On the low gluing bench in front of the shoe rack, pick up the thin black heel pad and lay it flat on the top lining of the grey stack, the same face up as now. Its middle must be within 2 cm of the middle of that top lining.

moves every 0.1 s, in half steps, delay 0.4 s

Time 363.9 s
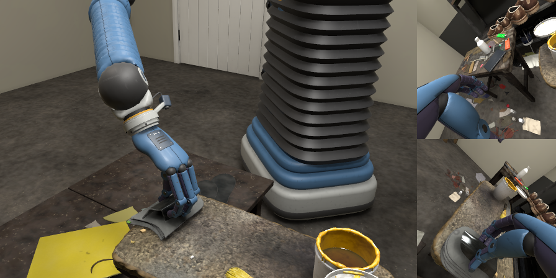C525 R485604396500600500576500435037t515514644i524566643m507567643r490565638e438517524 L612567380500600500478500598116t515527639i523389642m506389642r489388637e693526493

R501492503t500499500i500502501m500501501r500505500
R501486503t500498499i500505500m500502501r500507500
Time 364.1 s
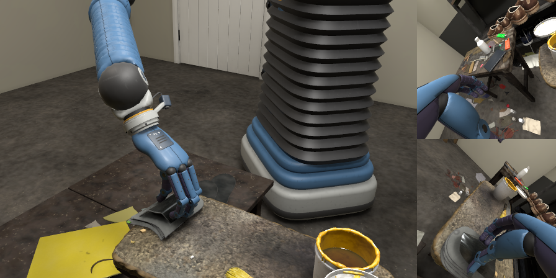C525 R485604396500600499576500435048t515510644i523572643m507573642r490571638e438517524 L612567380500600500478500598116t515527639i523389642m506389642r489388637e693526493

R501474503t500494499i500508500m500507501r500510500
R502460501t500495499i500507500
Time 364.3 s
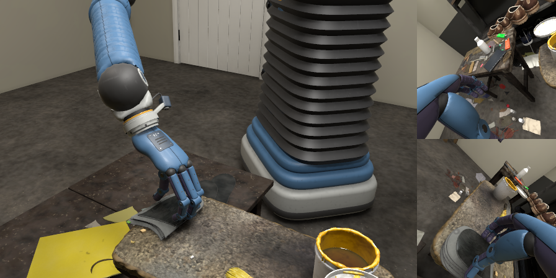C525 R485604396500600500576500435070t515498642i523582642m506584641r490580638e438518524 L612567380500600500478500598116t515527639i523389642m506389642r489388637e693526493

R496438505t500498500
R491418511
